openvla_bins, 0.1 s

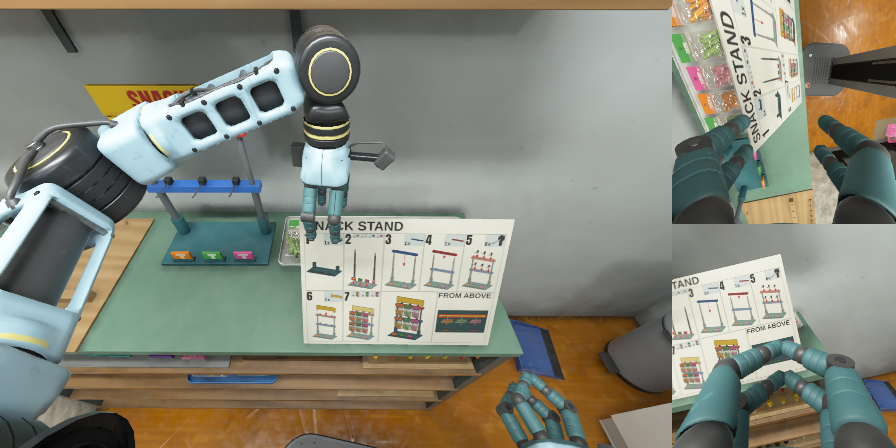R 303 259 444, 8 -59 81, 98 21 6, 0, tips 19 -6 128, 19 3 126, -19 6 127, -19 -4 127. L -13 -14 454, -1 74 68, -15 67 -73, 70, tips 19 43 131, 19 -43 131, -19 -43 131, -19 43 131. Base. Head 10 48. Camera 658, 0 -67 -74

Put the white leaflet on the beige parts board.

129 128 128 128 128 128 0 128 123 132 128 134 134 128 134 134 128 121 134 149 125 135 128 129 129 160 128 128 128 128 128 128 128 128 128 128 128 128 128 128 128 128 128
